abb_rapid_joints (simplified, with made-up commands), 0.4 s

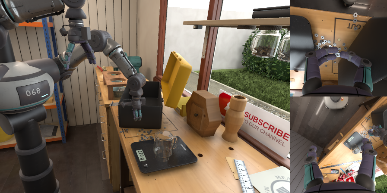R joints 143 -11 55 41 155 106 135, 324 23 357, 0 0 -100, 0 100 0, 83, tips 0 -50 96, 8 49 97, -8 49 97. L joints 130 11 -4 88 -6 -41 -50, 380 253 80, 0 0 -100, -72 69 0, 3, tips 0 7 84, 8 -6 84, -8 -8 85. Torso joints 390. Camera 722 -346 462, -42 83 -37, 89 46 3
T_ROB_R: MoveAbsJ [142.7,-11.5,55.5,41.3,154.9,105.9,135.1], v10, fine, tool0;
T_ROB_R: g_MoveTo 83.2;
T_ROB_R: Set_thumb [0.0,-49.8,96.1];
T_ROB_R: Set_index [7.6,49.0,96.9];
T_ROB_R: Set_middle [-7.6,49.0,96.9];
T_ROB_L: MoveAbsJ [129.8,11.2,-3.8,88.4,-6.4,-40.8,-50.1], v10, fine, tool0;
T_ROB_L: g_MoveTo 3.5;
T_ROB_L: Set_thumb [0.0,7.4,83.7];
T_ROB_L: Set_index [7.6,-6.3,84.2];
T_ROB_L: Set_middle [-7.6,-8.4,84.8];
Set_torso [390.2];

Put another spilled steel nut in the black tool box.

T_ROB_R: MoveAbsJ [142.6,-11.5,55.5,41.1,154.8,105.9,135.1], v10, fine, tool0;
T_ROB_L: MoveAbsJ [142.6,18.0,-10.2,91.6,-10.4,-48.7,-56.1], v300, fine, tool0;
T_ROB_L: g_MoveTo 2.1;
T_ROB_L: Set_thumb [0.0,7.3,84.7];
T_ROB_L: Set_index [7.6,-5.9,84.7];
T_ROB_L: Set_middle [-7.6,-6.4,84.3];
